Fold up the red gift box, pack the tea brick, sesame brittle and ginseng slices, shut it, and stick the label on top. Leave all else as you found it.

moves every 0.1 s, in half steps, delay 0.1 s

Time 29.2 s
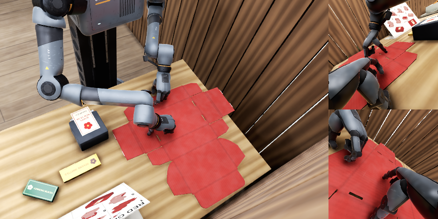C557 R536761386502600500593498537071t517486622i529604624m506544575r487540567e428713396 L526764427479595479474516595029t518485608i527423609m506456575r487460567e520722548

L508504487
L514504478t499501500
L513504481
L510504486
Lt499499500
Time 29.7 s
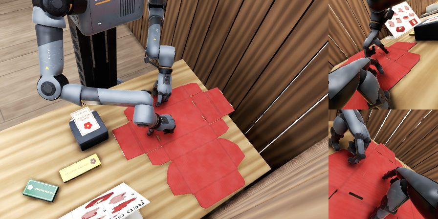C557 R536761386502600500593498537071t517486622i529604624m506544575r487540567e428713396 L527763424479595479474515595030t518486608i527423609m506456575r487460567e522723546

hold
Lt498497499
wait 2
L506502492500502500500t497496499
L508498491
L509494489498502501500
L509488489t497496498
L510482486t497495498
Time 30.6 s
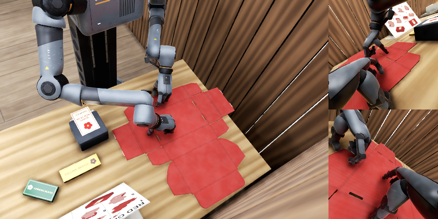C557 R536761386502600500593498537071t517486622i529604624m506544575r487540567e428713396 L527763424479595479475515596031t518487609i527423609m506456575r487460567e523723545

L511476483t497495497
L514470478t497494497
L515468476
R494542502 L516466471t498494496
L512474479t501499499
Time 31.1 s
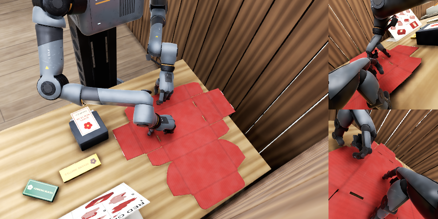C557 R536761386502600500593498537070t516487622i529604624m506544575r487540567e428713396 L529755421479595478475516595026t515482607i527423609m506456575r487460567e526725542

L498486505t502503501
L488502532
L502520537t501503501
R494540502t503521504 L524536532
L534542526
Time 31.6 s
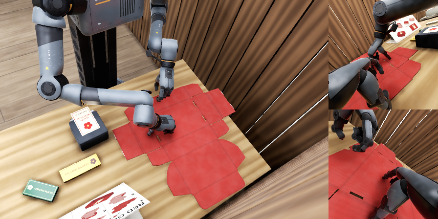C557 R536761386502600500593498537070t516487622i529604624m506544575r487540567e428713396 L529754426479595478475516595028t517484608i527423609m506456575r487460567e525721549

L539540527
L555536530
L567528528
L554516509
Rt503521505 L528504490
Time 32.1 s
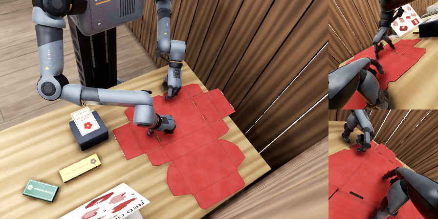C557 R536761386502600500593498537071t517487622i529604624m506544575r487540567e428713396 L541762434479595478475516595029t517485608i527423609m506456575r487460567e531716555

L513488481
L509478482
L511472482
L516470478502498499500
L523466467505490490500
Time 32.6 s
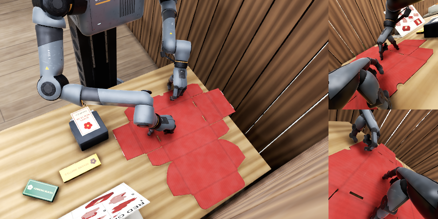C557 R536761386502600500593498537070t517487622i529603624m506544575r487540567e428713396 L545758431479595478475516595029t517485608i527423609m506456575r487460567e536716552

L528466457507480478500
Rt503520505 L533472447508482474500
Rt502520505 L534480440508490474500
L538490436507496478500
L534502440506498485500
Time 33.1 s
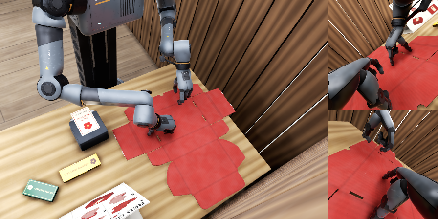C557 R536761386502600500593498537070t517487622i529603624m506544575r487540567e428713396 L553750420498598482467516593029t517485608i527423609m506456575r487460567e536724538

Rt502519505 L532512445504498492500
L528520452
Rt502518505 L525516475
L524508496
L523502507
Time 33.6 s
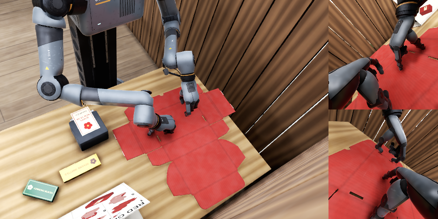C557 R536761386502600500593498537070t517487622i529603624m506544575r487540567e428713396 L561752409505599486467515593029t517485608i527423609m506456575r487460567e541726526

Rt502517504 L521500512
L508494529
L491488547
L482492559
L480504560
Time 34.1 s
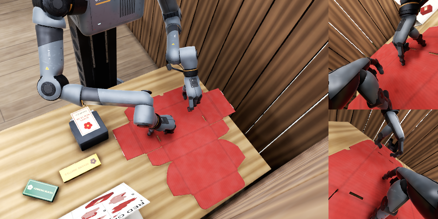C557 R536761386502600500593498537071t517486621i529603624m506544575r487540567e428713396 L562750416505599485467516593029t517485608i527423609m506456575r487460567e541724532

L479518551
L480526541
L488520521
Rt503519505 L497510503
hold
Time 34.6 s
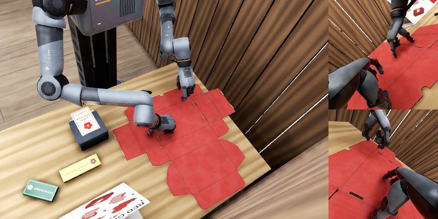C557 R536761386502600500593498537071t517486621i529603624m506544575r487540567e428713396 L556753429505599485467516593029t517485608i527423609m506456575r487460567e534721546

hold
L460506495498506511500
L416508490495512523500
L399508488492516526500
L401510489492516526500
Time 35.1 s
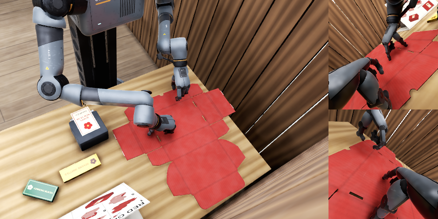C557 R536761386503600500593498537070t517487622i529603624m506544575r487540567e428713396 L547754428497598483470515594029t517485608i527423609m506456575r487460567e531721547

L418534490495512523500
L442552492497508516500
L471542495497504510500
Rt502518504 L492518496499502504500
hold
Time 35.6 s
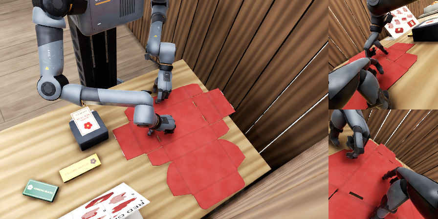C557 R536761386502600500593498537070t517487622i529603624m506544575r487540567e428713396 L527761427479595479476516596029t517485608i527423609m506456575r487460567e525721549

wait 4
L503502497
hold
hold
Rt503519505
L502506495
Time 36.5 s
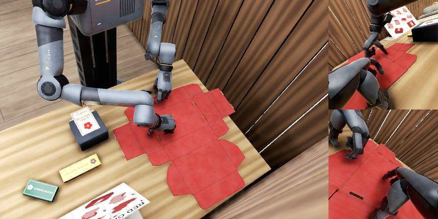C557 R536761386502600500593498537071t517486622i529603624m506544575r487540567e428713396 L527761427479595479477516596029t517485608i527423609m506456575r487460567e526721549

L502512495
L502514495
L501514496
L501514496
L501514497501500502500
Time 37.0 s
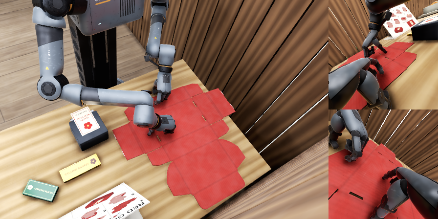C557 R536761386502600500593498537070t517487622i529603624m506544575r487540567e428713396 L527763426479595479477516596029t517485608i527423609m506456575r487460567e525721548

L503502497
Rt503518505
hold
Rt503517505
Rt502517504
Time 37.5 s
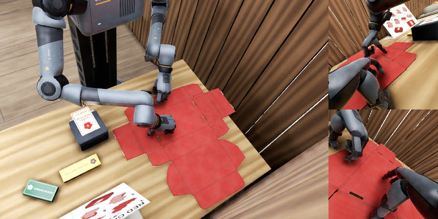C557 R536761386503600500593498537070t517487622i529603624m506544575r487540567e428713396 L527763426478595479477516596029t517485608i527423609m506456575r487460567e526721548

hold
Rt502516504 L506504494
Rt502514505 L509504484
Rt502512504 L512504479
Rt502511504 L511504482
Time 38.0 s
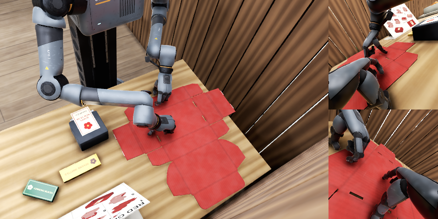C557 R536761386503600500593497537070t517487621i529603624m506544575r487540567e428713396 L528763424478595479477516596029t517485608i527423609m506456575r487460567e527722546

Rt502510503 L509504489
Rt501506503
R492540503t501503502 L506504492t499498500
R492542503t501500501
Rt501499500 Lt498498499
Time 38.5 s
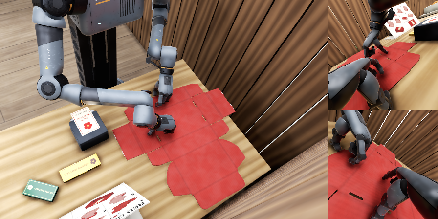C557 R537761386504600500593496537071t517485620i529601625m506544575r487540567e428713396 L528763424478595479476515596030t519486608i527423609m506456575r487460567e527722546

Rt500498499 Lt498497499
Lt497497499
Rt500499499
Rt501500500 L506500492t497497499
R489544499 L506498492497500499500
L507492489t497496498
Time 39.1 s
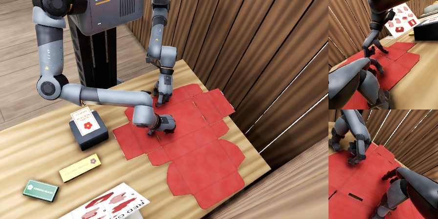C557 R537761387505600501593495537072t516483619i528600625m506544575r487540567e427713396 L528763424478595480476515596030t518486609i527423609m506456575r487460567e527723546

L508486487
L510482486500500500500
L511476483
L514470478t497495497
L515466476
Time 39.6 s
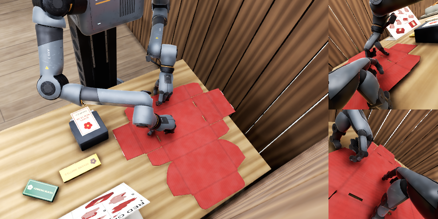C557 R537761387505600501593495537072t516483619i528600625m506544575r487540567e427713396 L528760424478595479476515596031t518487609i527423609m506456575r487460567e527723545

L518466471t497494496
L516470473
L502486495t497493496
R487546500 L494506521
R487546500t501500500 L505524532t500501500
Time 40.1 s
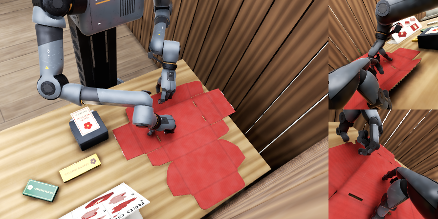C557 R537761386505600501593495537072t517483619i528599625m506544575r487540567e427713396 L529752422479595479476516596025t515481606i527423609m506456575r487460567e529722545

Rt501500500 L524534532t502504502
R487544500 L533540529t502505502
L539540527
L556534529
L566526526
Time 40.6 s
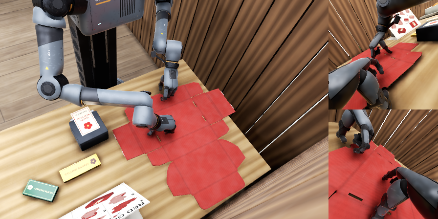C557 R537761386505600501593494537072t517483619i528600625m506544575r487540567e427713396 L536761431479595479476516596029t517485608i527423609m506456575r487460567e533716554

L551514508
L525502487
L511488482
L507478483
L510470480
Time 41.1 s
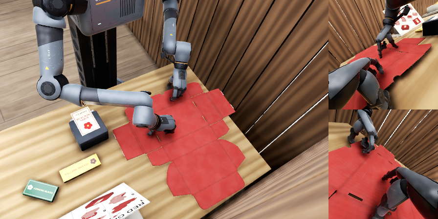C557 R537761386505600501593494537072t517483619i528599625m506544575r487540567e427713396 L545762433478595478476516596029t517485608i527423609m506456575r487460567e538714554

L514466474501498497500t500499500
L523464463504488488500
L531464454507478478500
L533468442508482474500t499498499
L535476435508490474500t499497499
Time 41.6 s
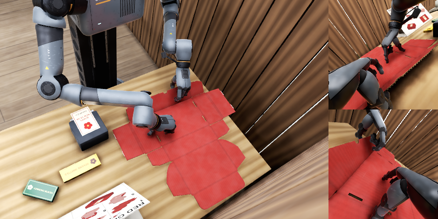C557 R537761386506600501593494537072t517483619i528599625m506544575r487540567e427713396 L549753426488597480470516594030t518486609i527423609m506456575r487460567e538719547

L536488433507496478500
L537500435505498484500t499497499
L534512440
L530518452
L527512474
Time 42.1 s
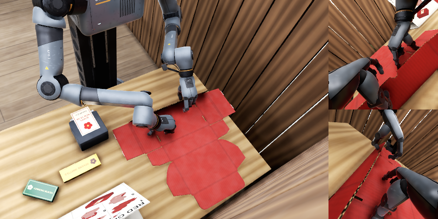C557 R537761386505600501593495537072t517483619i528599625m506544575r487540567e427713396 L559751410505599485468516593029t517485608i527423609m506456575r487460567e543725527

L526506495t499498499
L525504504
L521504512
L506494530t499500500
L491488547
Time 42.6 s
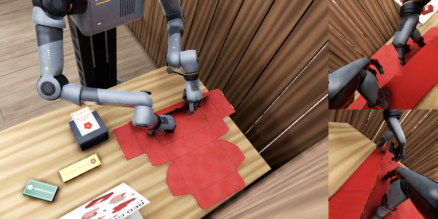C557 R537761386505600501593494537072t517483619i528599625m506544575r487540567e427713396 L564751411505599484468517593027t517483607i527423609m506456575r487460567e545723530

L482496559502500499500t499501500
L480508560
L479520551t500501500
L479524539
L488518521
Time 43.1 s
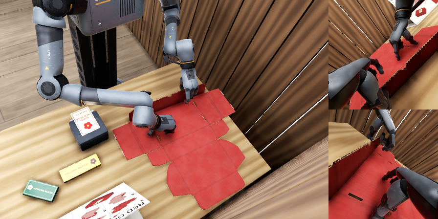C557 R537761386505600501593494537072t517483619i528599625m506544575r487540567e427713396 L559751426506599484468517593028t516484607i527423609m506456575r487460567e539720543

hold
hold
L502504495
hold
hold
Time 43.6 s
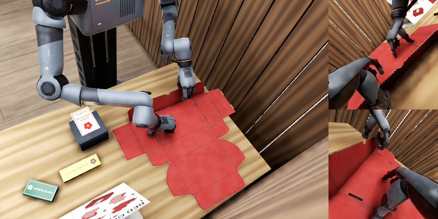C557 R537761386505600501593495537072t517483619i528599625m506544575r487540567e427713396 L557753429506599485468516593028t517484607i527423609m506456575r487460567e537719547

L501504496
hold
Rt500500501
hold
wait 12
Rt501500500
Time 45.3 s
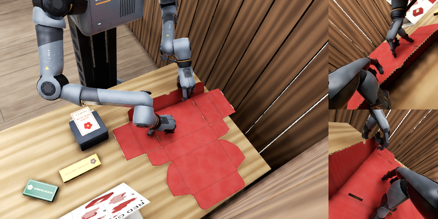C557 R537761386505600501593495537073t516482619i528599625m506544575r487540567e427713396 L557753429505599485468516593028t517484607i527423609m506456575r487460567e537719547

L516504503500502500500t500505505i500495505
L540506518498510501500t500508510i500492510
L562506532498514501500
L569506536498516501500
Rt501499500 L569506534497516499500t500502502
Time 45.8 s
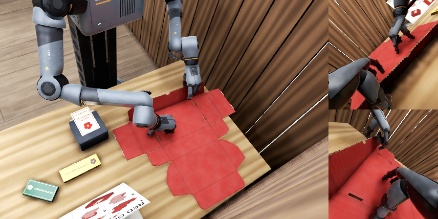C557 R537761386505600501593495537073t516482619i528599625m506544575r487540567e427713396 L566754434504598483475518595040t517492617i527415619m506456575r487460567e542714552

L569506534497516499500
Rt501500500 L556504527498512501500
L532502512500506500500
hold
hold
